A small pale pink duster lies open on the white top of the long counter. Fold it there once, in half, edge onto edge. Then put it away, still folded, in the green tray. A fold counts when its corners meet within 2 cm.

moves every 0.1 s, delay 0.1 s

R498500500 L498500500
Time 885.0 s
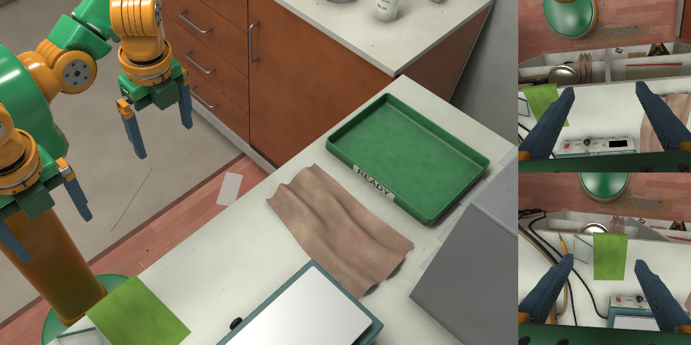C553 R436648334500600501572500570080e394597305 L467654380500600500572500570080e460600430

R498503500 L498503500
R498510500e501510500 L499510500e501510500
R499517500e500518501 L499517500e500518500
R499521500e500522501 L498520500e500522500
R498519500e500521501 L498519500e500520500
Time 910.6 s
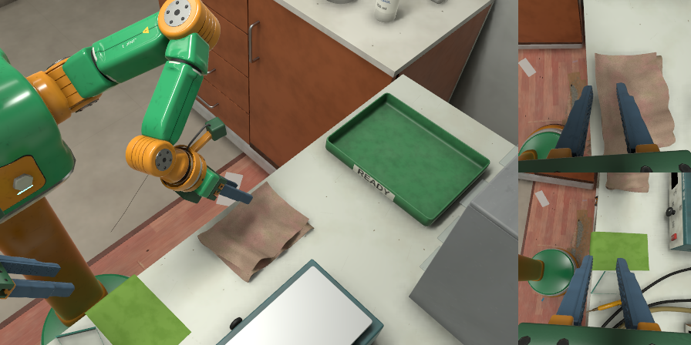C553 R436662324544584532568492427030e362615286 L497687377550581529568483429025e477616404

L501516507503500500500
L500516506
L499514504501500500500
L499512501
L501507498
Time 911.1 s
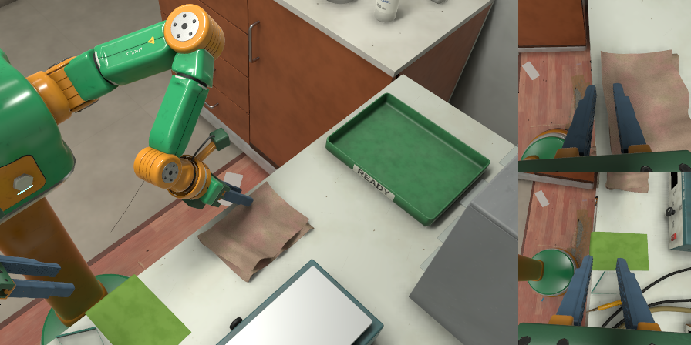C553 R436662324544584532568492427030e362615286 L497696380550580532568486428022e479620401

L504502495
L505499494
L504499495
L502500497
hold
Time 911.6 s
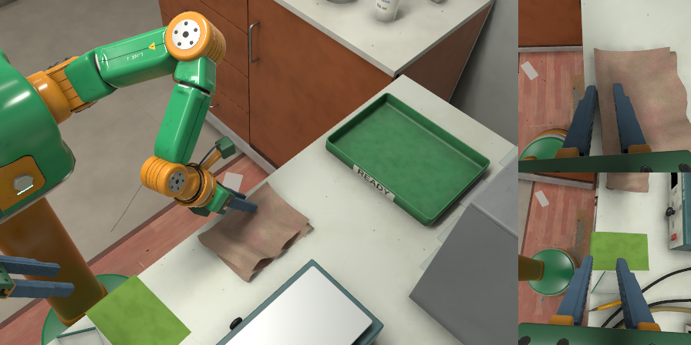C553 R436662324544584532568492427030e362615286 L500697377550580532568486428022e479620399

L499499500
hold
L498499500500500499500
L495499498500499498500
L491499497500499497500
L491499495500500497500
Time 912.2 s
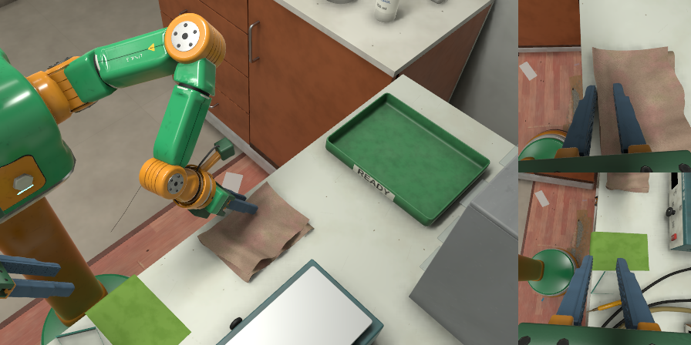C553 R436662324544584532568492427030e362615286 L499697376552579533568485429022e479620396

L492500494501500498500e501504488
L495501497e501504492
Le500501497
hold
hold
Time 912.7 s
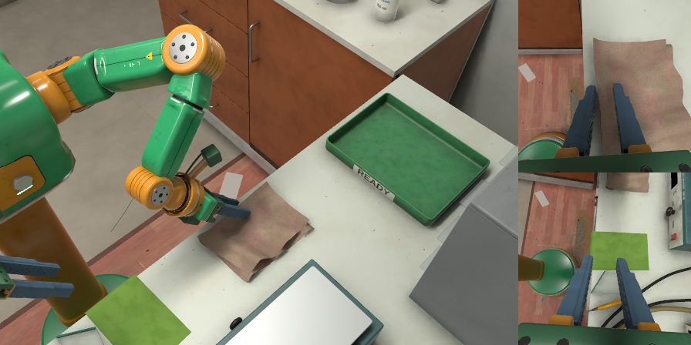C553 R436662324544584532568492427030e362615286 L496697374554578533568484428022e479620393

hold
L499499500500500500494
hold
hold
L499500500500500500494
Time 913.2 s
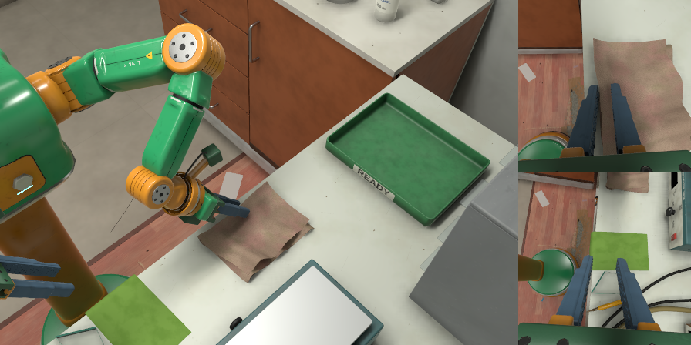C553 R436662324544584532568492427030e362615286 L496697374553578533568484428016e479620393

hold
L498500501500500500497
hold
L499500500500500500497
hold
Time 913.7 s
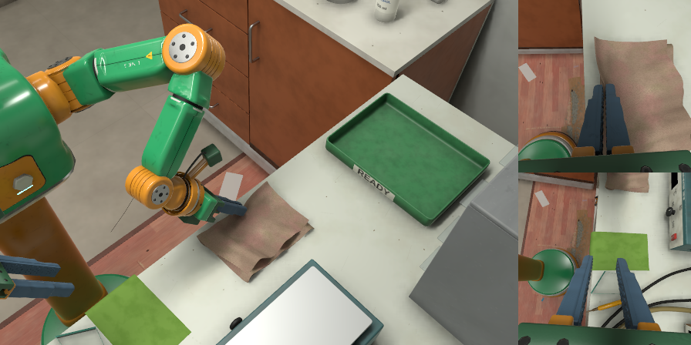C553 R436662324544584532568492427030e362615286 L496697374553578534568484428002e479620393

hold
L499500501
hold
L499500501500500500504
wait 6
L500500500
hold
hold
hold
L501490500
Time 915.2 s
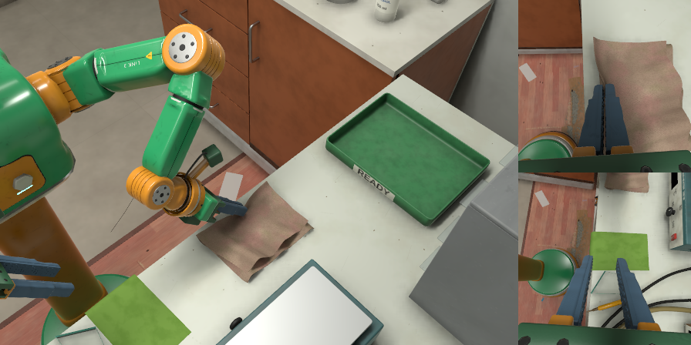C553 R436662324544584532568492427030e362615286 L496697374553578534568484428002e479620393

L504478498
R499500501 L508467497502500501500
L512459499
L518457503
L523459507501500497500e495493518
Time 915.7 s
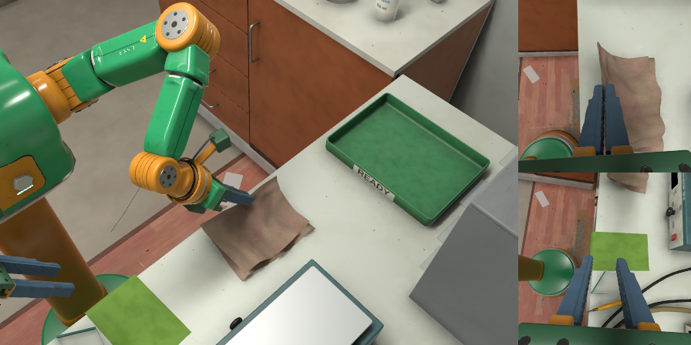C553 R436662324544584532568492427030e362615286 L501681373551579534568486428002e476613401

L527460511501499495500
L530462515500499494500
L533465517500500494500
L535470518500500494500
L538477519497500492500
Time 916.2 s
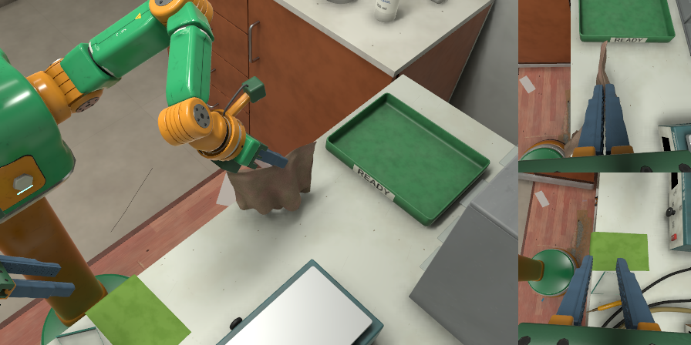C553 R436662324544584532568492427030e362615286 L517661380555576534568482429002e473612411

L542485520493501489500
L544492521491502488500
L544496522491502488500
L544498522491502488500
L543498521491501488500
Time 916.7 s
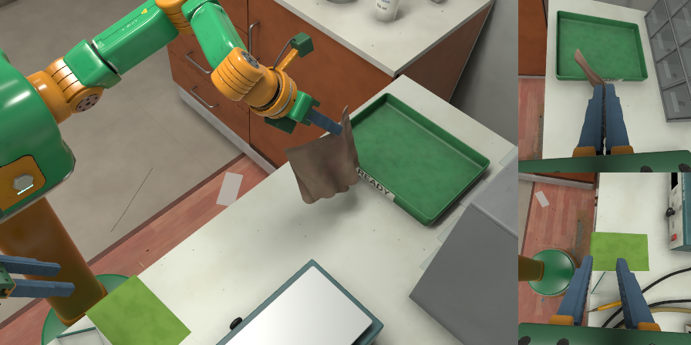C553 R436662324544584532568492427030e362615286 L541656392568570522562461432002e473622424

L544498521491501488500
L544498521491501488500
L543501519490501488500
L542505516490501488500
L540512510492501490500
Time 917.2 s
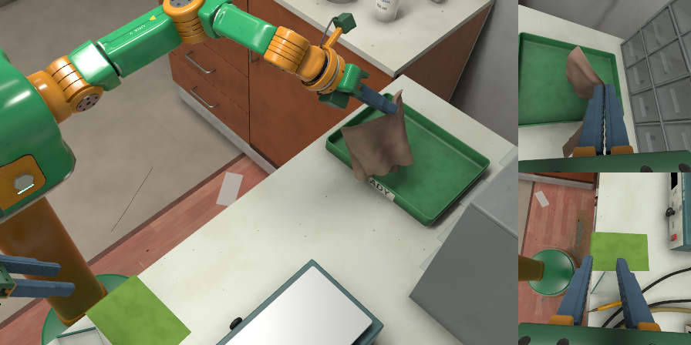C553 R436662324544584532568492427030e362615286 L565657404581558509551438440002e474629426

L537518503494500493500
L529516499495499495500
L520511497496500496500
R498500500 L509506498
L501501500
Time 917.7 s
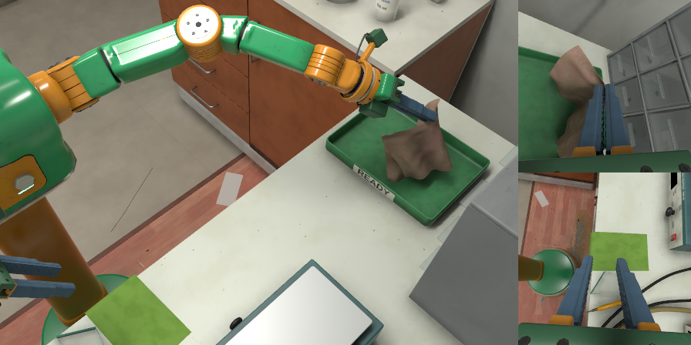C553 R436662324544584531568492427030e362615286 L582665404586550503544428446002e480630413

hold
hold
hold
hold
hold
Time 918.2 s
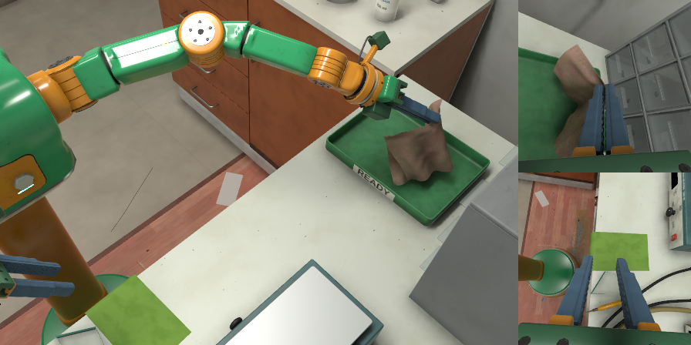C553 R436662324544584532568492427030e362615286 L582665404587550503543428446002e480630413

L496499500
L496499500
hold
hold
hold
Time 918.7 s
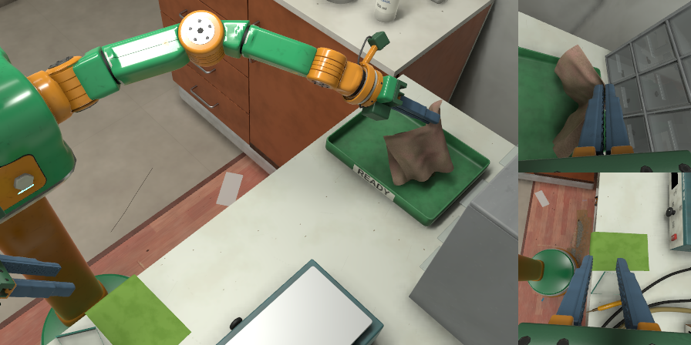C553 R436662324544584532568492427030e362615286 L582665404587550503543428446002e480630414

hold
hold
hold
L499503499495499496500
L500508499491499492500
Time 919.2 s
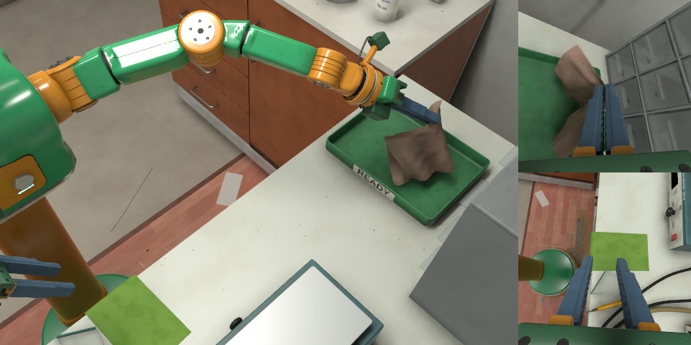C553 R436662324544584532568492427030e362615286 L582665404587549503543427447002e480630414

L497514502491499493500
L492519506493499495500
L486519511497499498500
L482518515501499502500
L481517518505498505500
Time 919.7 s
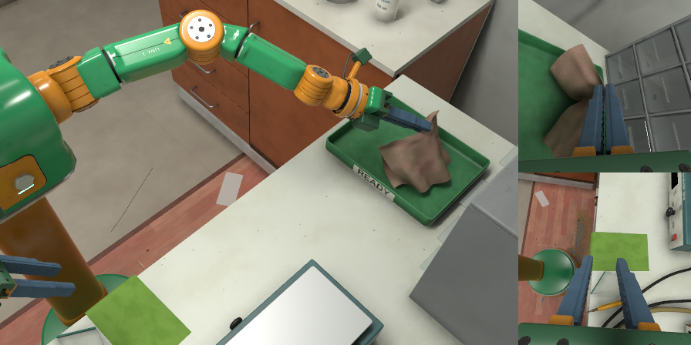C553 R436662324544584532568492427030e362615286 L579675408591541500537418456002e476636424

L481517518508498508500
L482516516510499511500
L483516515512499513500
L485515514513499513500
L485514514514499514500
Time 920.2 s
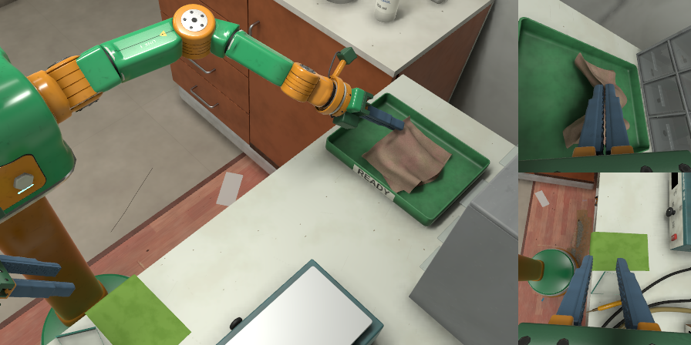C553 R436662324544584532568492427030e362615286 L570684417582556510552435444002e474638427

L487512512513500514500
L488512511513500514500
L488513510513500513500
L488514510513500513500
L490512509512500511500
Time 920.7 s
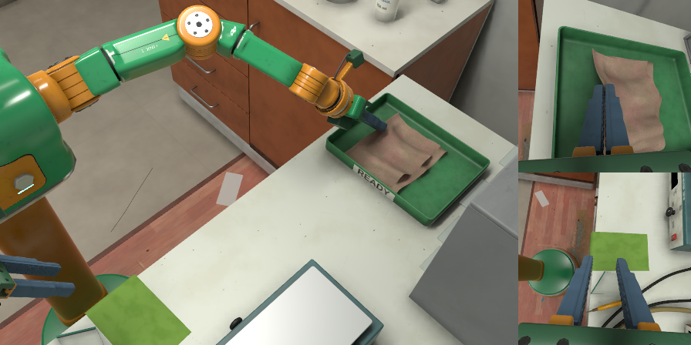C553 R436662324544584531568492427030e362615286 L565691423566571527565465432002e478634419

L492510506510500509500
L494505504505500505500
hold
L498499501500500500500
hold
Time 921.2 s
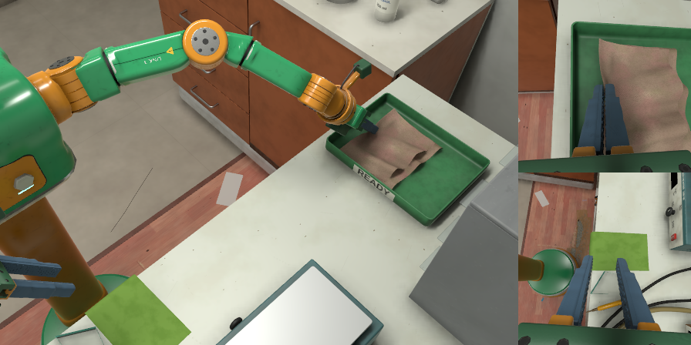C553 R436662324544584532568492427030e362615286 L562695425558574534568480429002e480634415

hold
hold
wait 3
L498498500
hold
hold
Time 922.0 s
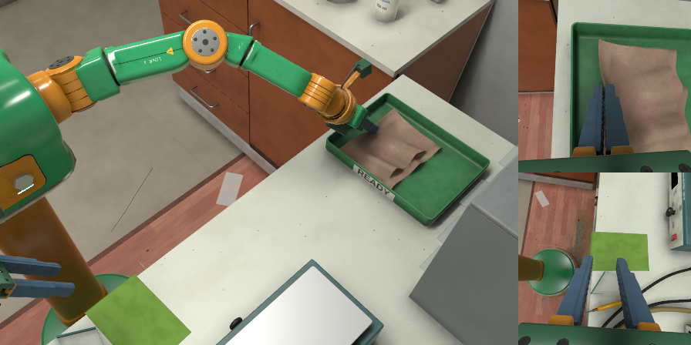C553 R436662324544584532568492427030e362615286 L563695425558574535568480429002e480634414

hold
L498501499500500500524
L499502498
L500503498e504499488
L500502498501500500500e504498486
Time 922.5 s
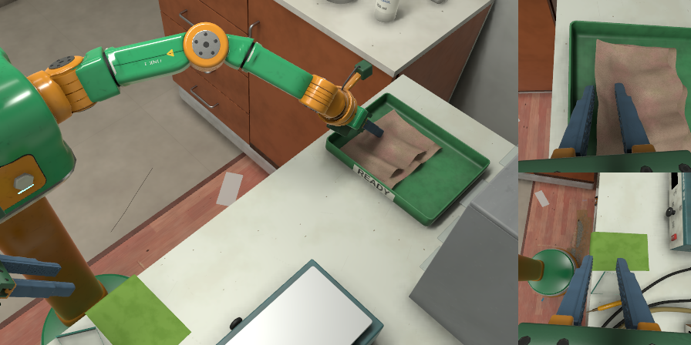C553 R436662324544584532568492427030e362615286 L563696425558574535568481429026e481634412

L499500499e503500492
Le502501497
hold
hold
L501492498500503496494
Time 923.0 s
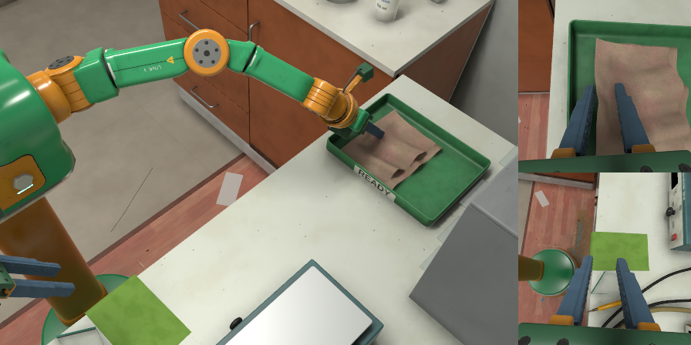C553 R436662324544584532568492427030e362615286 L563696424558574535568481429026e481634410

L504486495500507492500
L504488493502510491494
L503493492503512491500
L503497491504513491500
L503500491504513491500
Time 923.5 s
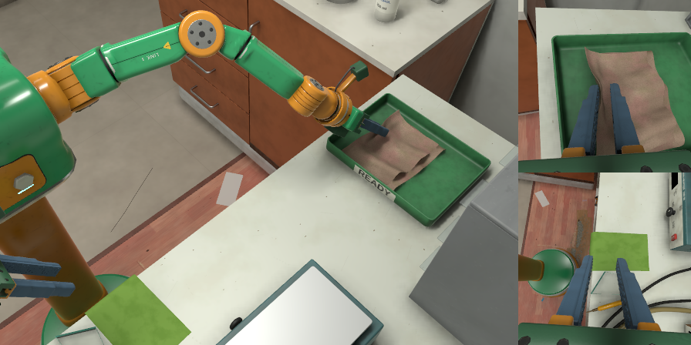C553 R436662324544584532568492427030e362615286 L567691420574562526549476416014e478629417

L502504492502510494500
L501507495501505497500
L500504498501502498497
L499500500500501499500
L498499500
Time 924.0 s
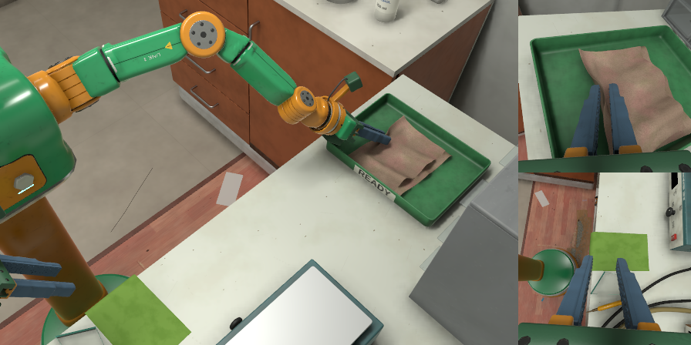C553 R436662324544584532568492427030e362615286 L568694418580557519539475411011e478632419

hold
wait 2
L498500500
L498501500
L497503501
L497503501
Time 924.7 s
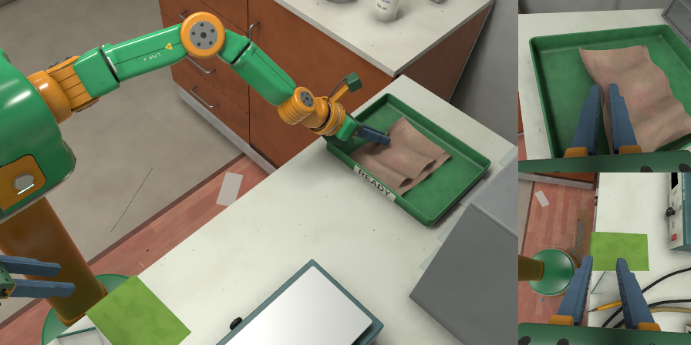C553 R436662324544584532568492427030e362615286 L568695418580557519539475411011e478633419

L498503500501500500500
L498503500
L498499500
hold
hold
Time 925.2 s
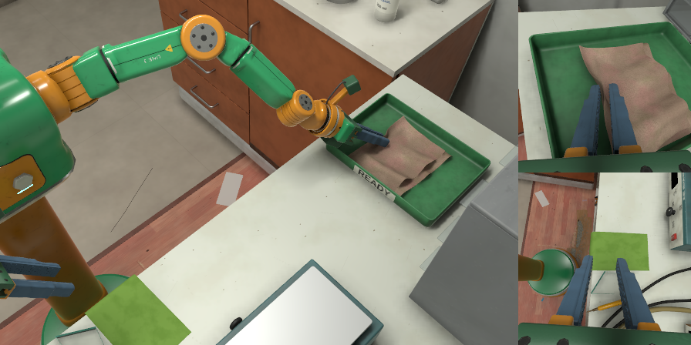C553 R436662324544584532568492427030e362615286 L568696418580557520539476411011e479633418

hold
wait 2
L498499500500500500519
L500497502501500501500
L501495504503500502500
L503494505504501502500
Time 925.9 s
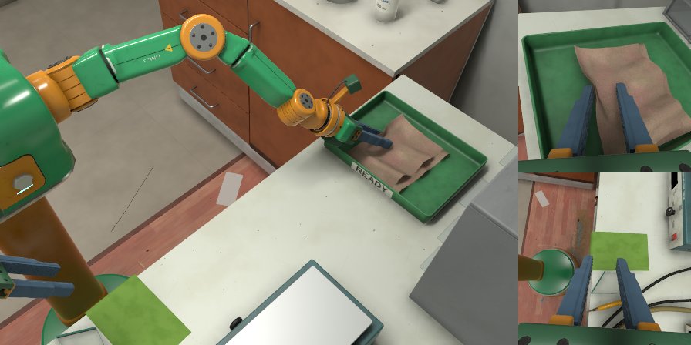C553 R436662324544584532568492427030e362615286 L568695419579558521540478411030e479632417

L503492504503501501500
L501494502502500500500
hold
hold
hold
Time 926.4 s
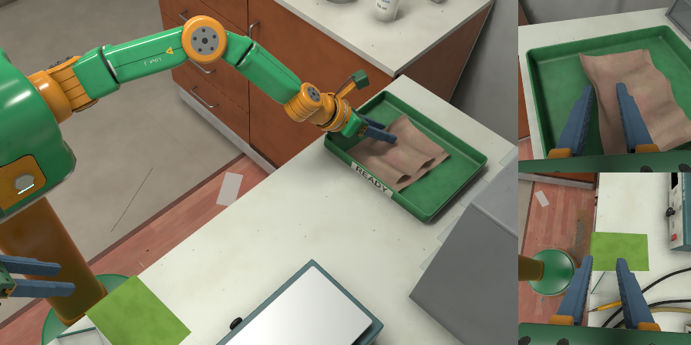C553 R436662324544584532568492427030e362615286 L570693420578558522539482410030e479631415

L498499501
L498498501
R498499500e501503501 L498498500e500501499
Re501506502 Le499504500
Re502508503 Le498506501
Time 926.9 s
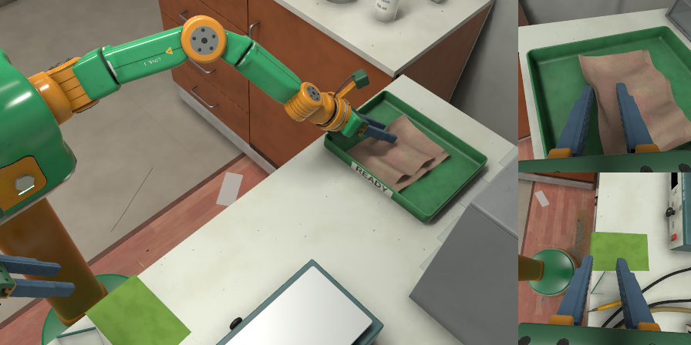C553 R436662324544584532568492427030e362617286 L570693420578558522539482410030e479632416

Re502510503 Le497507502
Re502512503 Le497508502
R499499500e503512503 Le497509502
Re503512504 Le497510502
Re503513504 L498499500501500500500e497511502
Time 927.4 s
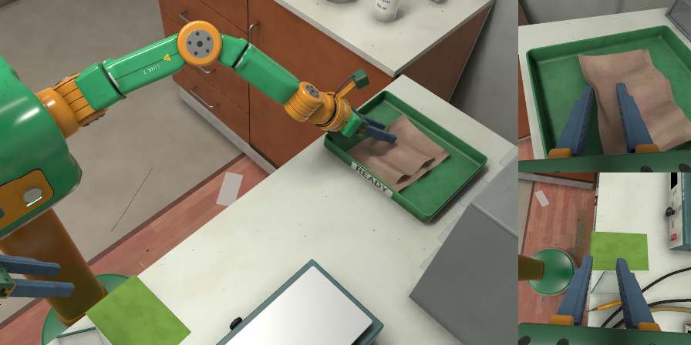C553 R436662324543584532568492427030e362623288 L570693420578558522539482410030e477636417

Re503513504 Le497511501
R499501500e503513505 Le497512501
Re504513505 L499499500e497513501
Re504512504 Le497512500
Re503509504 Le498509500
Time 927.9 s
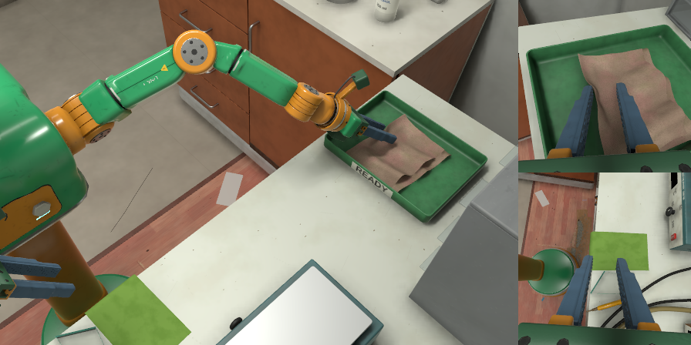C553 R436662324543584532569492428030e364630291 L570693420578558523539483410030e475642418

R498501500e502507503 Le499507500
Re502505501 L498500500
hold
hold
L499502500504499501500
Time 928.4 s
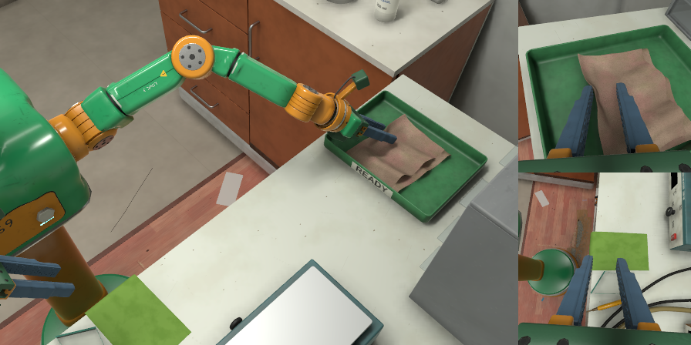C553 R436662324544584532568492428030e364632291 L570693420578558523540483410030e474644419

L499505501508497503500
L499506500510497504500
L499505499509497504500
R499500500 L498502500505498502500
hold
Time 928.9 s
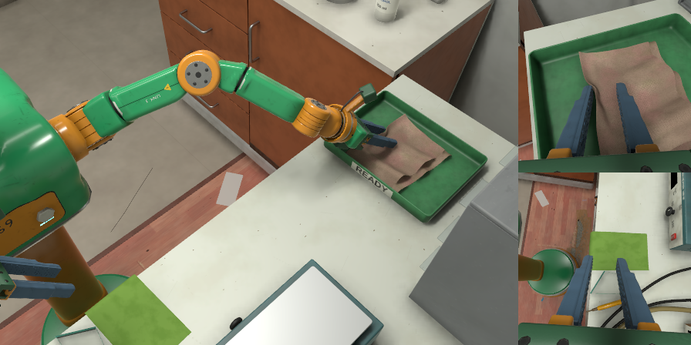C553 R436662324544584532568492427030e364632291 L570695419573558535545498411030e478646410

hold
hold
hold
L498500499
L498501500
L498501500
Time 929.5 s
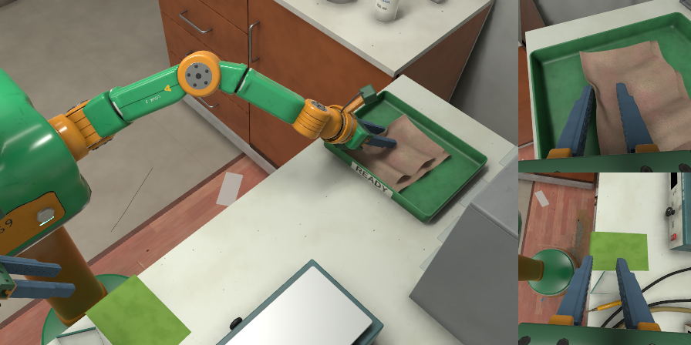C553 R436662324544584532568492428030e364632291 L570695419573558535545498411030e478646410

L498502500
L498502500500500501500
L498502500
L498499500500500500500
hold
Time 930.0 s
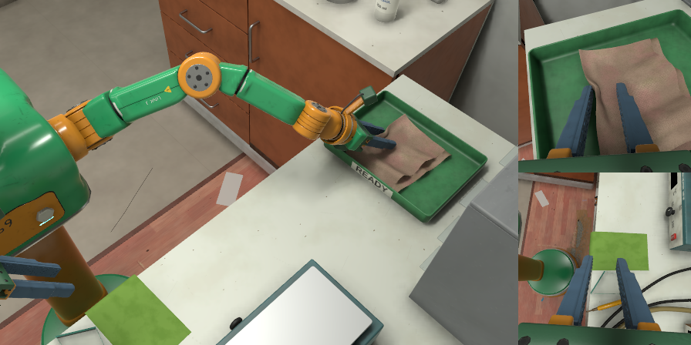C553 R436662324544584532568492428030e364632291 L570696419573559535545498411030e478646410

hold
hold
hold
hold
L500500499
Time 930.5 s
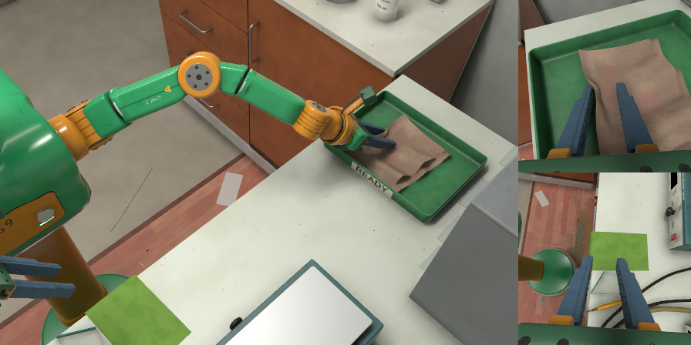C553 R436662324544584532568492428030e364632291 L570696419573559535545498411030e478646410

L501500498
L501500497
L501500497
L501500497
L502500497
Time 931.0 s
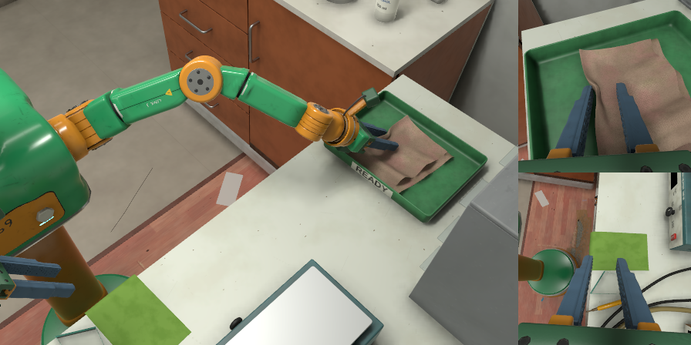C553 R436662324544584532568492428030e364632291 L571696418573559535545498411030e479647408

L501500497
L501500497
hold
hold
hold
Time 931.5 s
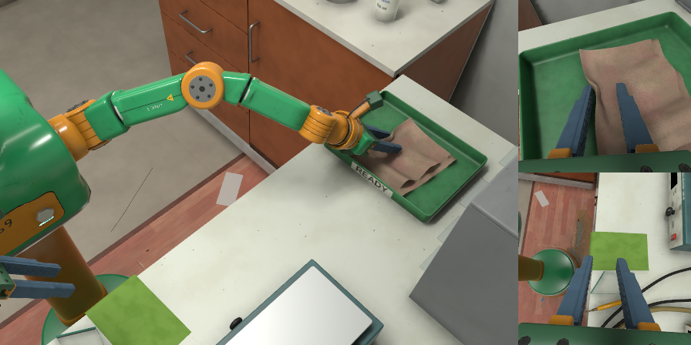C553 R436662324544584532568492428030e364632291 L572696417573559535545498411030e480648406

L496499504
L493500507
L490500509
L489500509
L490500509
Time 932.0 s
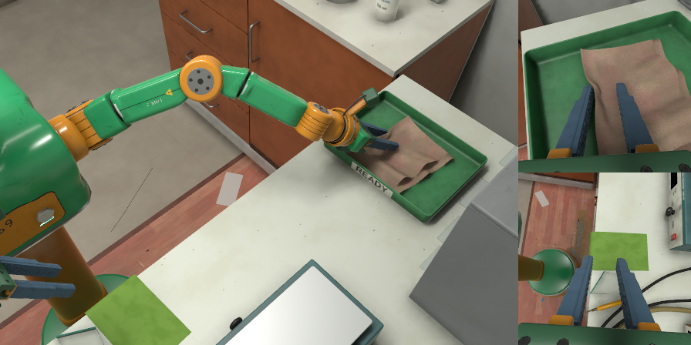C553 R436662324544584532568492428030e364632291 L570696419573559535544498410030e478645411

L490500509
L490500509
L490500509
L491500509
L491500507
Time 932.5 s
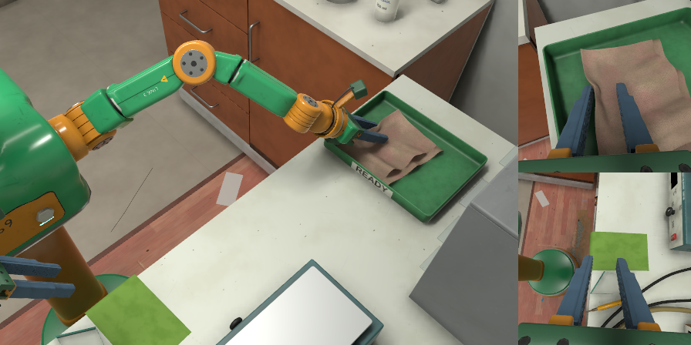C553 R436662324544584532568492428030e364632291 L566696424573559535544498410030e475643417

L494500504
L497500502
hold
hold
L499492500500500500503
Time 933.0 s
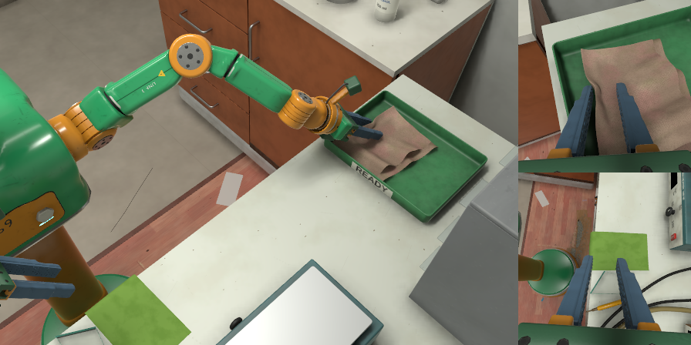C553 R436662324544584532568492428030e364632291 L564696426573559535545498411030e474642418

L500484499
L506481492500502499500
L512483485501504498500
L517490479501506498500
L520496476500508497500
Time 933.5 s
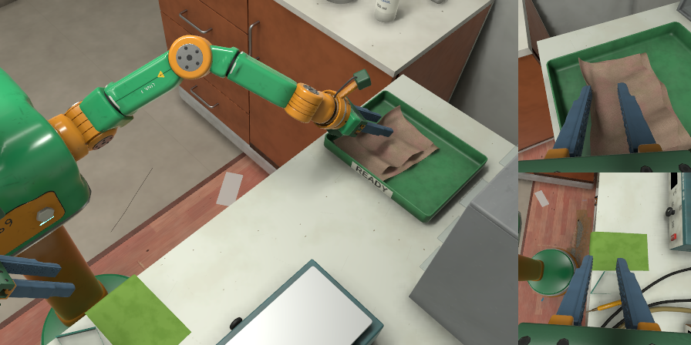C553 R436662324544584532568492428030e364632291 L569689420575558532540498408033e475642414

L522499476500509496500
L521500477501510496500
L517501480501510497500
L513500484501508498500
L507499491
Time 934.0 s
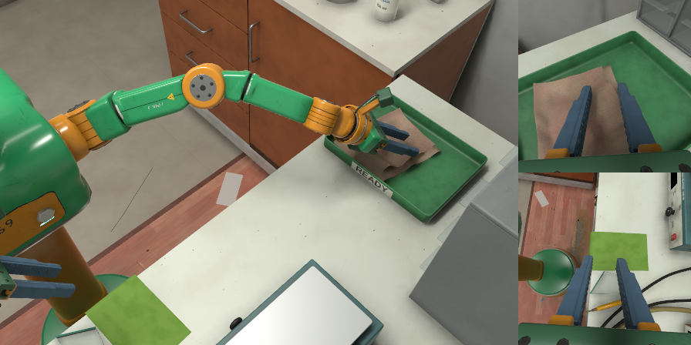C553 R436662324544584532568492428030e364632291 L580689408582554520525499403033e481651405

hold
L498499500
hold
L498500500500501499500
L497502496501504498500
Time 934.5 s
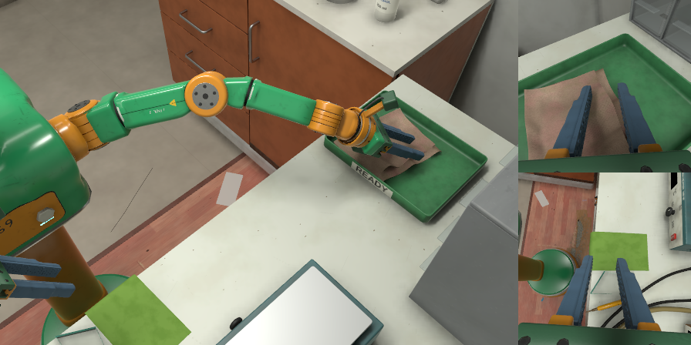C553 R436662324544584532568492428030e364632291 L581690408582553519523499403033e481651405

L497504493501508498500
L497507493501507498500
L496508495501505499500
L497508497
L497508499
